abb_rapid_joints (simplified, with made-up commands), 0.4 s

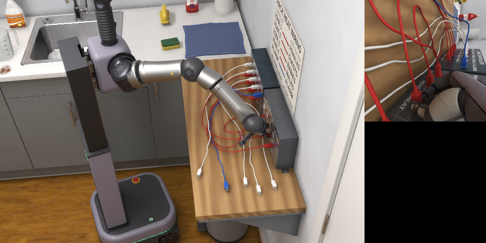R joints 115 33 -33 61 -108 69 7, 536 -458 52, 54 -17 -82, 20 98 -6, 1, tips 18 31 103, 14 51 105, 6 38 53, -8 37 47. Torso joints 846. Base. Camera -174 -1566 1328, 23 70 -68, 93 -35 -5
MoveAbsJ [115.1,32.7,-33.2,60.9,-107.8,68.9,7.4], v10, fine, tool0;
g_MoveTo 1.1;
Set_thumb [17.8,31.0,103.1];
Set_index [13.7,51.2,105.5];
Set_middle [5.9,38.1,53.0];
Set_ring [-8.2,36.6,46.6];
Set_torso [845.8];
Set_base [0.0,0.0,0.0];

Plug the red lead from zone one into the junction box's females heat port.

MoveAbsJ [118.3,33.3,-33.1,66.1,-104.8,66.6,7.1], v60, fine, tool0;
g_MoveTo 8.4;
Set_thumb [16.9,25.2,103.3];
Set_index [13.9,56.1,105.7];
Set_middle [5.8,38.2,53.0];
Set_ring [-8.2,36.6,46.5];
Set_base [0.2,-0.1,0.0];
